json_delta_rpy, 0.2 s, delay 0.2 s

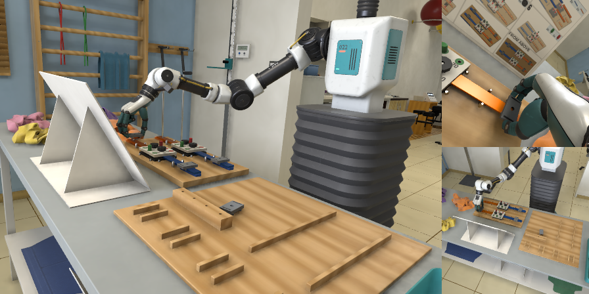R 597 -488 62, 0 0 -100, 100 3 0, 45, tips 16 15 125, 23 76 126, 6 75 125, -10 43 56, -22 42 51. Base. Camera 1083 587 315, -62 -75 -24, -78 63 7

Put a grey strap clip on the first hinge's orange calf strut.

{"arm": {"position": {"x": 0.4, "y": -0.6, "z": -4.7}, "grip": 0.32}}
